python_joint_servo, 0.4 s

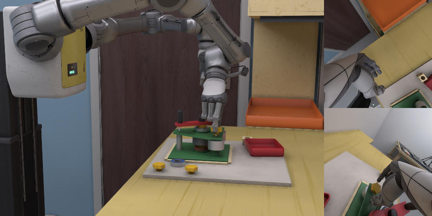R joints 111 19 -124 73 -66 87 -24, 597 -63 114, 0 -2 -100, -10 -99 2, 29, tips 13 19 134, 16 82 135, 7 47 80, -11 44 71. L joints 64 83 -59 125 99 -80 146, 545 290 189, 0 -71 -70, 0 -70 71, 34, tips 15 -26 134, 26 -76 136, 7 -75 135, -11 -43 72. Torso joints 744. Base. Camera 675 -1395 411, -18 97 -18, 98 18 0
right.servo_j([1.929, 0.331, -2.167, 1.272, -1.155, 1.513, -0.427])
right.gripper.move(0.029)
right.move_thumb(0.013, 0.019, 0.134)
right.move_index(0.016, 0.082, 0.135)
right.move_middle(0.007, 0.047, 0.080)
right.move_ring(-0.011, 0.044, 0.071)
left.servo_j([1.119, 1.449, -1.037, 2.179, 1.730, -1.399, 2.546])
left.gripper.move(0.034)
left.move_thumb(0.015, -0.026, 0.134)
left.move_index(0.026, -0.076, 0.136)
left.move_middle(0.007, -0.075, 0.135)
left.move_ring(-0.011, -0.043, 0.072)
torso.move(0.744)
base.move(0.000, 0.000, 0.000)

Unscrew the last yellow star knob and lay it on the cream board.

right.servo_j([1.915, 0.328, -2.168, 1.240, -1.123, 1.536, -0.396])
right.move_thumb(0.013, 0.020, 0.134)
right.move_middle(0.007, 0.047, 0.079)
right.move_ring(-0.011, 0.043, 0.070)
left.servo_j([1.119, 1.450, -1.037, 2.178, 1.731, -1.398, 2.544])
left.move_index(0.026, -0.075, 0.136)
left.move_middle(0.007, -0.076, 0.135)
left.move_ring(-0.012, -0.043, 0.071)
